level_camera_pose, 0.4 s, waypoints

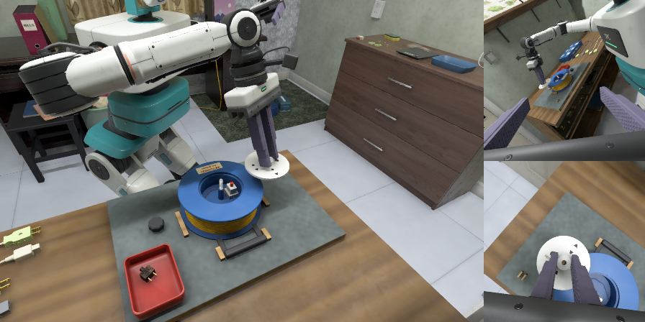R 75 355 460, 28 94 -19, -55 0 -83, 24. L 62 214 1026, -27 26 -93, -83 42 36, 128. Base. Camera 1282, 3 62 78, 100 -4 0
R519589365528594481445500417024 L515554507473526407417542536128 B500500500

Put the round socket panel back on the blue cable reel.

R496590357527594482445500417000 L515553507473526407417542536128
